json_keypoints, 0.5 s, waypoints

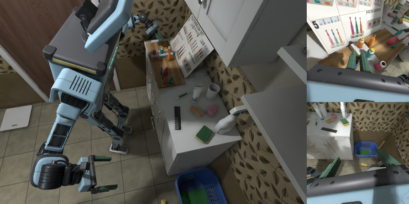R 240 -516 254, 75 26 -61, 47 -86 21, 110. L 339 547 120, 74 -36 -57, -44 -90 0, 13. Base. Camera 416 -622 974, -6 54 -84, 99 13 1
{"right": {"points": [149.7, -546.5, 327.1, 209.6, -459.8, 240.4, 270.1, -571.5, 267.8]}, "left": {"points": [250.6, 589.8, 188.9, 331.8, 531.9, 120.2, 346.2, 561.3, 120.1]}, "base": [0.0, 0.0, 0.000]}

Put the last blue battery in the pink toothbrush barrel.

{"right": {"points": [149.9, -546.5, 327.0, 209.7, -459.7, 240.3, 270.2, -571.5, 267.7]}, "left": {"points": [230.7, 581.9, 168.6, 300.3, 484.6, 154.2, 315.5, 497.6, 154.0]}, "base": [-0.1, 0.1, 0.000]}
